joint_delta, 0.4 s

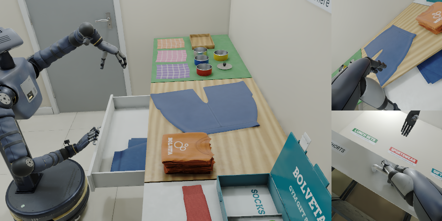R joints 32 41 -95 101 -88 -68 129, 477 -79 -3, 86 34 -39, 36 13 92, 0, tips 64 96 80, 23 80 105, 5 84 111, -13 78 106, -32 69 91. L joints 115 7 -78 65 -105 94 -123, 611 -20 435, 0 0 -100, -100 0 0, 96, tips 15 12 123, 21 -106 124, 4 -106 125, -13 -107 122, -28 -104 102. Torso joints 552. Base. Camera 918 -1390 1052, -3 83 -55, 100 0 -5

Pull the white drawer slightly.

R482498494504483479495501i501498499m500501500r500499501l501497499 L501500500500500500500500 B500500500
